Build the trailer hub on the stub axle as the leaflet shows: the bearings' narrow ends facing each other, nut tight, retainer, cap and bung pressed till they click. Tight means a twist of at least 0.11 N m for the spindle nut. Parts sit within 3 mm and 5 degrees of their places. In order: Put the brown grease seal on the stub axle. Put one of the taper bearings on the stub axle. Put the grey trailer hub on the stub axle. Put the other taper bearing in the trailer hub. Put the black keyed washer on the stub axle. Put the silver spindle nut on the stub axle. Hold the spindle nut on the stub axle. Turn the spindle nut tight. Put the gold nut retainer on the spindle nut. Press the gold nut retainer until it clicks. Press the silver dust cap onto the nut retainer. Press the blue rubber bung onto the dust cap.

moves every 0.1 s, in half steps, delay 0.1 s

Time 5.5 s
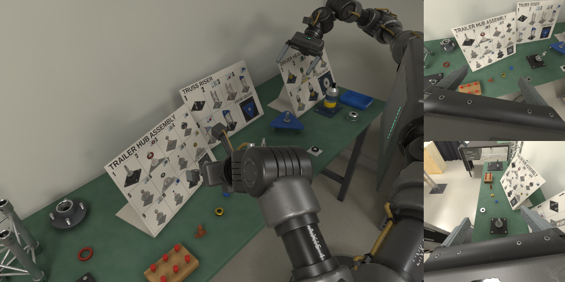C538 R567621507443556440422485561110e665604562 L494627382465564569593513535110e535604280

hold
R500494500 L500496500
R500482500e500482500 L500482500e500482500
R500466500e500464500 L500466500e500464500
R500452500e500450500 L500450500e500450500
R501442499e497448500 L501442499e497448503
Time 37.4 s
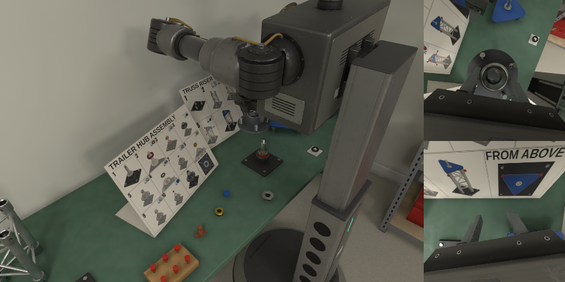C538 R541697550472594519555500584054e582602589 L536666493523592531579500439058e462581481

L532530494500506500500
L509516497
hold
L497496497
hold
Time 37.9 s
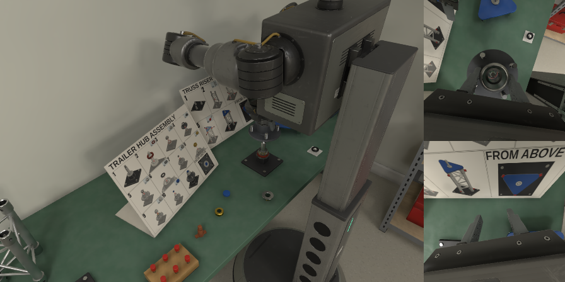C538 R541697550472594519555500584054e582602589 L545674492525592530576500435058e469591485

L501492497
hold
hold
L501506496
L504522492
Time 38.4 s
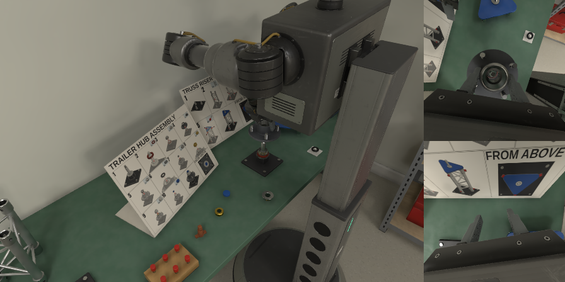C538 R541697550472594519555500584054e582602589 L545674491525592530576500435058e469591485

L502544493e493556479
L501556496e487570468
L497562497e484574459
L499556496e485564461
L497542497e491546467
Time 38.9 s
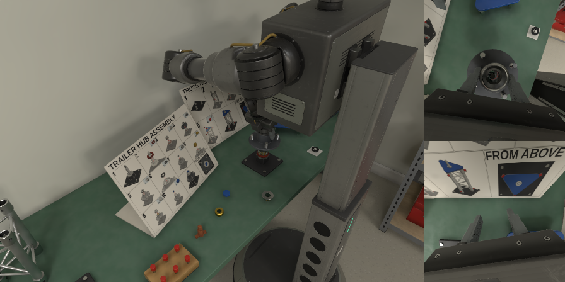C538 R541697550472594519555500584054e582602590 L545687491525592530576500435058e467606479

L499528498e495528478
L499518498e496520482
L499514498e496514487
L499506498e499508492
Le498504494
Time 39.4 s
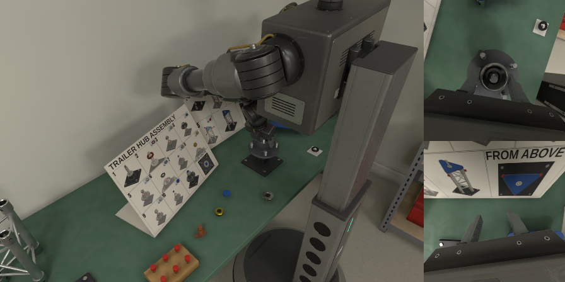C538 R541696550472594519555500584054e582602590 L545695491525592530576501435057e466615474

L499496498e499500498
Le500498500
Le501496502
Le504494505
hold
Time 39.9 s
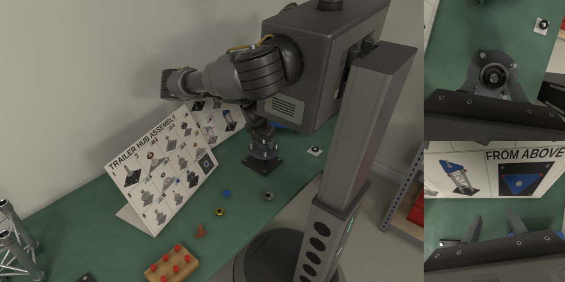C538 R541696550472594519555500584054e582602590 L545696491525592530576500435058e465616472

hold
R502476499 L502502499500500500512
R502456499 L502500499
R500450500 L502484499497500503500
R500458500 L499464498495500504500e521446546
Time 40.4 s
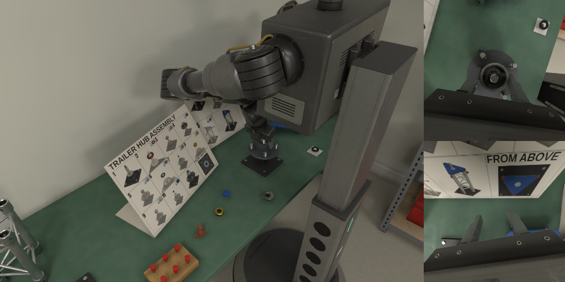C538 R541692550471594519555500584054e581599590 L545696491525592530576500435058e465616472

R501474502 L494440494492498507500e529416564
R501486502 L487426485490498508500e531398563
L476426472489498510500e528400554
L468438460489498510500e518412536
L470456461492498507500e511434522
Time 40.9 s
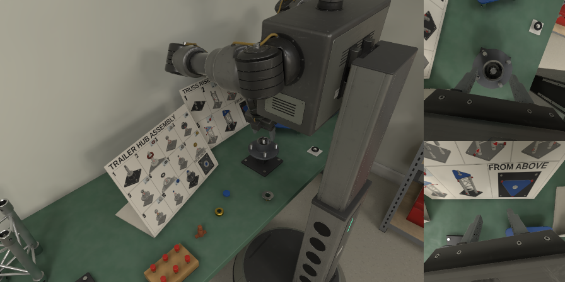C538 R541686550471594519555500584054e579593590 L543683488520595525577500436070e471597485

L478472471493498504500e506452513
L487486485e501476504
L494492494e501486502
Le502498499
hold
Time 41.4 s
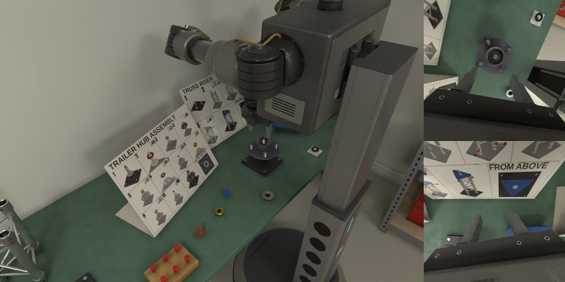C538 R541686550472594519555500584054e579593590 L538676482517596520578500437070e472587488

hold
hold
B500500497
B499500487
B498500473
R504500501 L503498501 B497500458
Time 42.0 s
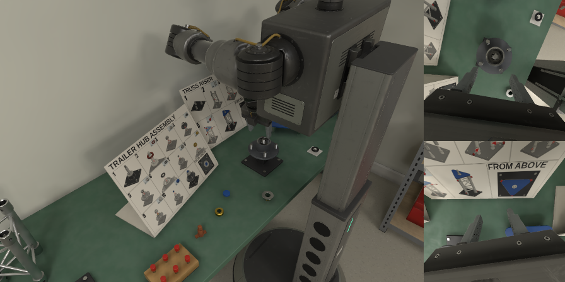C538 R542686550472594519556500583054e581593590 L539676482517596520577500436070e473587489

B496500447
B496500437
B495500430
B495500427
L500500500 B495500425
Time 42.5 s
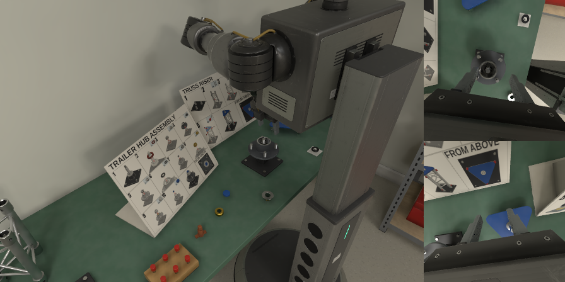C538 R567687554476594524571500570054e612594586 L549675489521597516562500422070e486587509

R502498499 B495500427
B495500433
B496500440
B497500449
R496500499 B497500462
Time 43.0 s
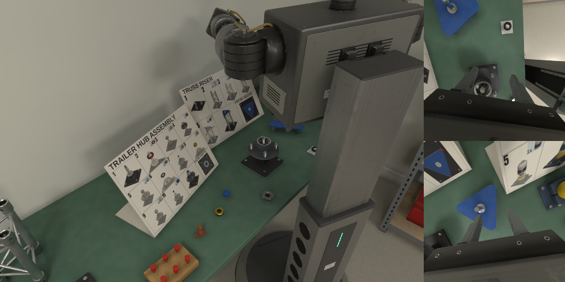C538 R598686552483594530587500549054e649593571 L563675494524597510540500408070e507587529

B498500476
B498500490
R496500502500500500500 L496500499 B490500502
B475500511
B461499517
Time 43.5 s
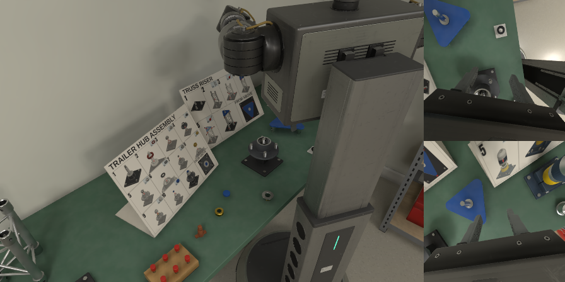C538 R606687549486594531591500542054e659594563 L568676493525597508533499405070e515587532

B453499519
B453499517
B462500513
B477500508
hold
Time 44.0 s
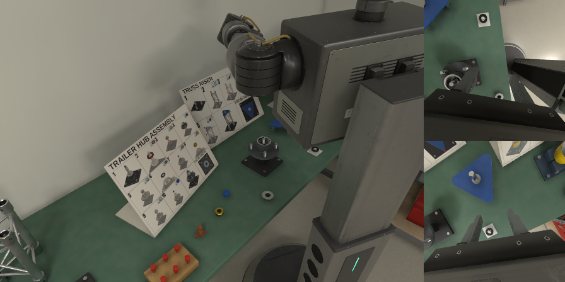C538 R606686527484594531588500548054e658594546 L571675469524596511538501408070e515587507

hold
hold
hold
hold
hold
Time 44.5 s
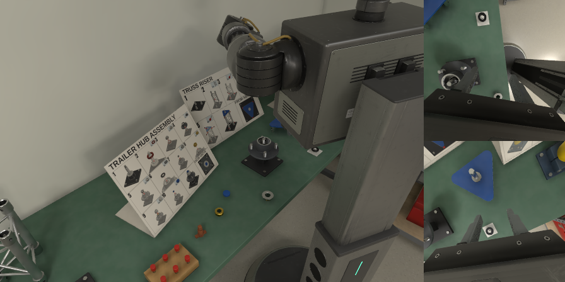C538 R605687528484594530588500548054e658594545 L571676469524597510539499408070e515587505

hold
hold
hold
R500498497
hold
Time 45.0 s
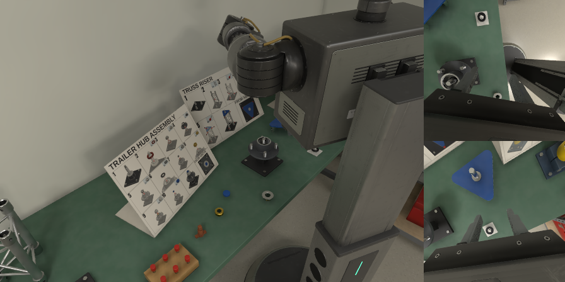C538 R605687527484594530588500548054e658594545 L571676469524597510539500408070e515587505

R500504494499496499500 L494506492499496501500
R498512490496490496500 L483520483497490503500
R498522482493482493500 L467538471494480506500
R498530470493474490500 L454554456493472510500
R498534462490468487500 L445564445490468513500
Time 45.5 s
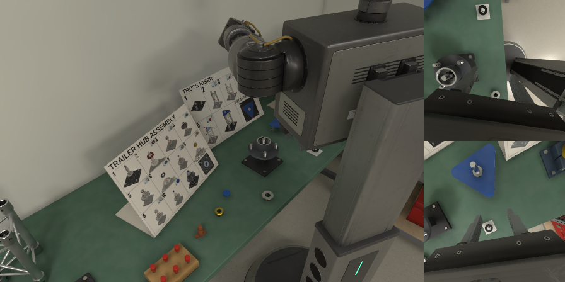C538 R605689525484595526584499554054e658595545 L568679466522597510545499411070e517591504

R498536459488464486500 L442568439490466513500
R496536460488464486500 L438570440490464513492
R498538462488466486500 L438570440490462513500e489594471
R499538460487466488496 L439568442489464514500e471592467
R499538460487466488500 L444564443489466512500
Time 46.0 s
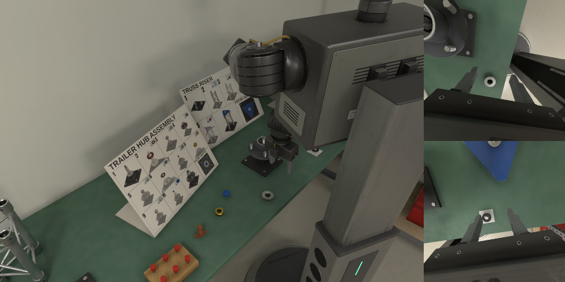C538 R605698516489598514565496576054e654602544 L554696452509599506569498428068e519609500

R499538460488466486500 L452554451492472511500
R499534463490468487500 L465540464495480509500
R501530467490472490500 L480524478497488506500
R501522479493480493500 L490512490497494503500
R500512486496488496500 L497504497
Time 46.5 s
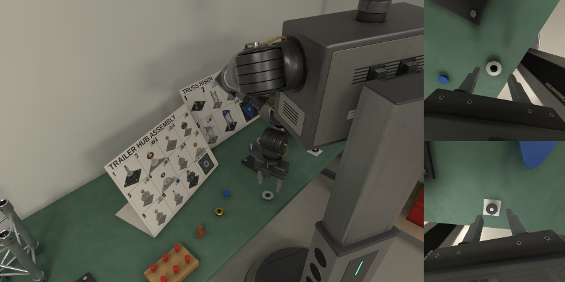C538 R605706507498600502541499591050e647608542 L543708441500600501583500445062e513623493

R500506494497494497500
hold
hold
hold
L500516500500498500500
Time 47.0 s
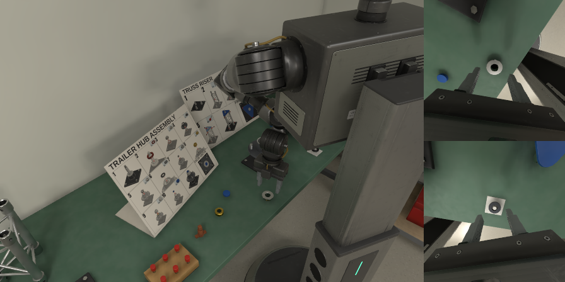C538 R605708505500600500536500593050e645610541 L543708441500600500584500445062e512624492

L499532499
L499540499e448538467
L499536499e444540460
L500530500e450538460
L500524500501500499472e461528468
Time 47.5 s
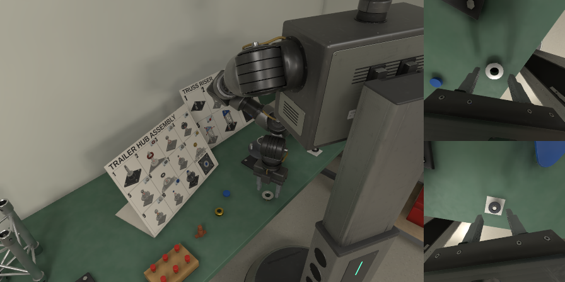C538 R605708505500600500536500593050e645610541 L543715441500600500584500446062e504630487

L500516500e476516479
L501508499
hold
hold
hold
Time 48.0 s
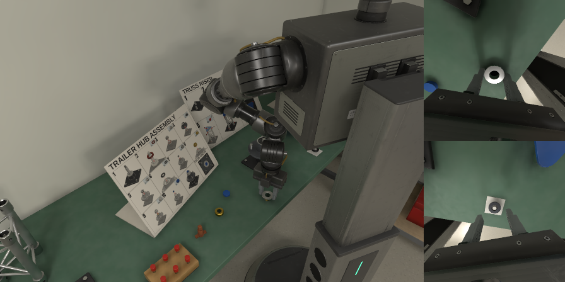C538 R605708505500600500536500593050e645610541 L543719441500600500584500446042e498634482

hold
L500480503500496500500
L502458510500494500500
L505436527500492500500
L508426547499490501500e541418564
L510418562499486501500e541388573
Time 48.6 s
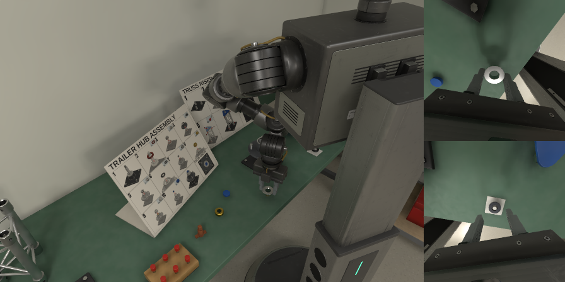C538 R604708505500600500536500593050e645610541 L543712443501600500586500449042e502629487

L511414566500486500500e528380563
L511412566500486500500e509382548
L508414566500486500500e492386534
L509422575500484500500e474390525
L509434583500484500500e459402514
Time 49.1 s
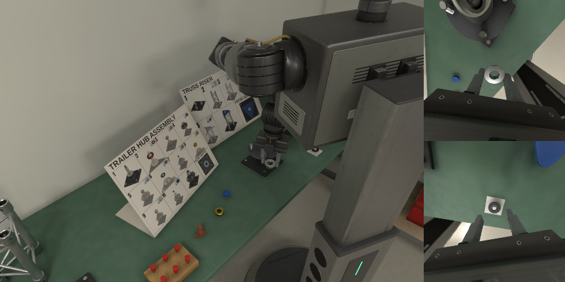C538 R605708505500600500536500593050e645610541 L546691459500600500591500459042e507601501

L506456597500486500500e450426500
L504476603500486500500e445450494
L494492602500486500500e449468490
L485498588501488499500e453478488
L481508560501492499500e462498488
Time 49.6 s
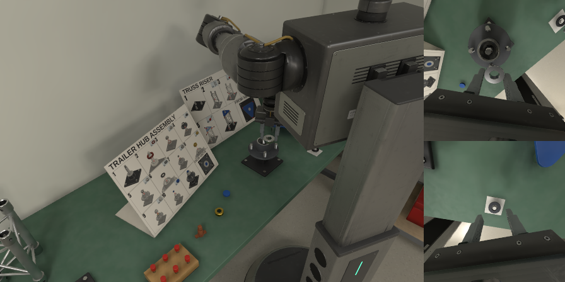C538 R605708505500600500536500593050e645610541 L546681482500600500596500471042e496584501

L485516530e473522488
L492518511500498500500
L497510503
hold
hold
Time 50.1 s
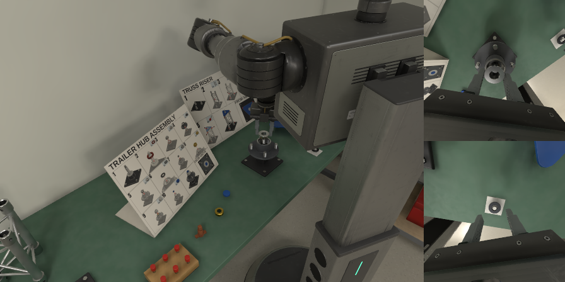C538 R604708505500600500536500593050e645610541 L543684490500600500597500475042e490586499

hold
L501508499
L503518497
L503526497
L501526499
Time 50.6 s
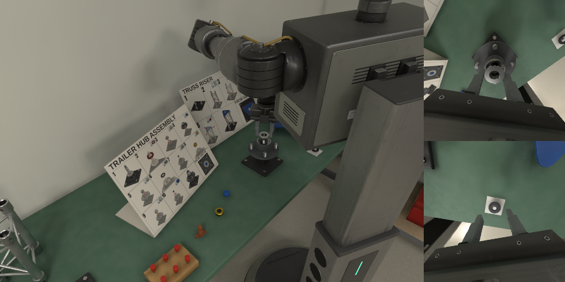C538 R605708505500600500536500593050e645610541 L544686490500600500597500475042e491588499

L500526500
L500524500
hold
L501506499
L500500500
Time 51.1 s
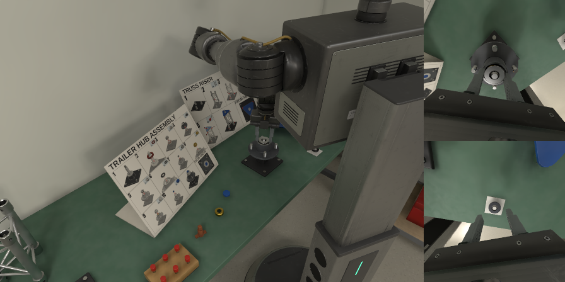C538 R605708505500600500536500593050e645610541 L544691490500600500597500475042e491593498

hold
hold
R500504500500492500500 L500500500500500500512
R500510500500484500500
R500518500501476499500e493506499
R500522500503470500500e489506497 L500498500
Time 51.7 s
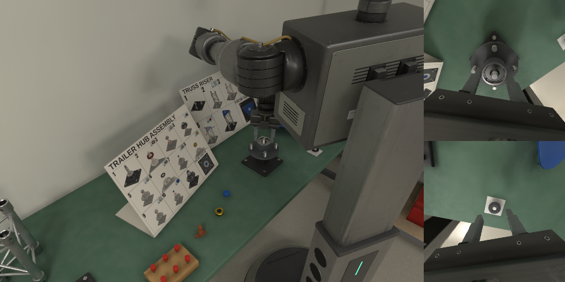C538 R605709505500600500531500595050e645610541 L544692490500600500597500475054e491593498

R500522500500466500500 L500488500
R497522500500466500500 L500476500
R499520501500474500500 L501472499
R500520500500482500500 L501476499
R500520500500490500500 L500486500
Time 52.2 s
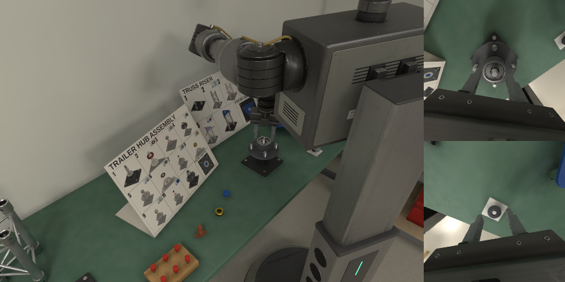C538 R604715505500600500506500600050e643612540 L544688490500600500597500475054e491591499

R500522500500496500474 L500494500
R500516500
R500510500
L500500500
hold
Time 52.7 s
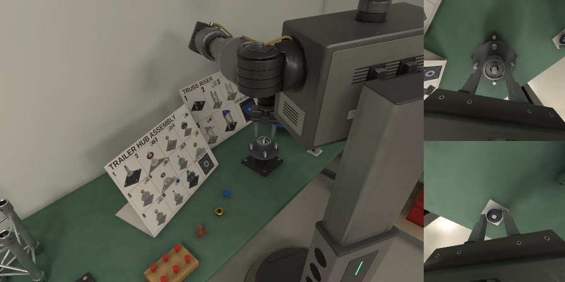C538 R604719505500600500502500600032e643615539 L544686490500600500597500475054e491589499

hold
hold
R501500499500500500490
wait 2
R500484500500508500500 L483480506500492500500
R496464499500516500500 L465460513500482500500
R480446495500526500500 L442438520500472500500
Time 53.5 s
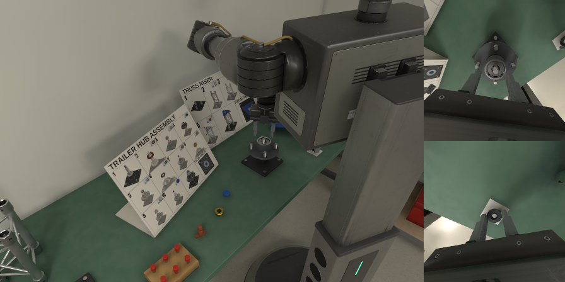C538 R605717505500600500505500600031e644615539 L542684491500600500598500479054e490588499

R462438491500532500500 L427428521500464500500
R447434486500536500500 L413422519500460500500
R437434484500538500500 L406426515500460500500e413428444
R435440482500538500500 L400430512500460500500e414428434
R432444482501538499500 L397434509500458500500e416436425
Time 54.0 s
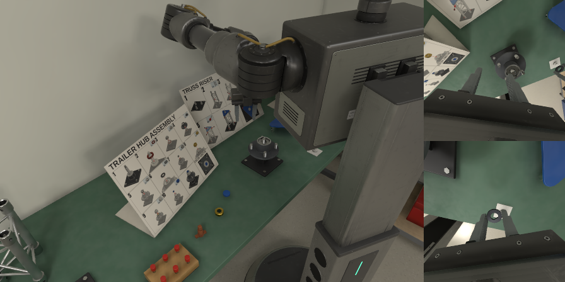C538 R593702502500600500533500594031e634607542 L523666495500600500600500509054e471572490

R427452480501538499500 L395438505500458500500e421448418
R422460480500540500500e412460485 L392444499499458501500
R420468479500540500500e410454481 L391452495499458501500
R416472478500538500500e413462475 L387456494501458501500
R413476478500538500500e423478470 L387464488501458501500
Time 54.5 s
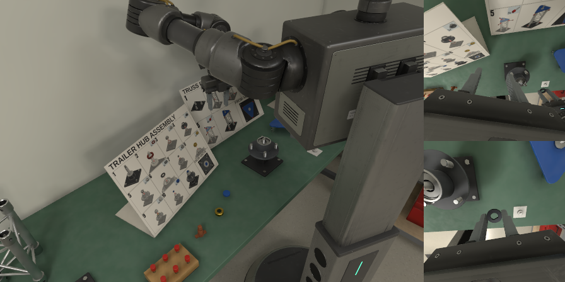C538 R575691498500600501562499578031e613597539 L496652496500600500590500544054e451559469

R412478476499538501500e429486468 L384470485499458501500e450474408
R415478476500538500500e427472463 L385478484499458501500e460478415
R416480478500538500500e427470461 L386484483500458500500e463490414
R419480480501538501500e436478460 L385492478500458500500
R426486482500534503500e448490464 L386498477500458500500
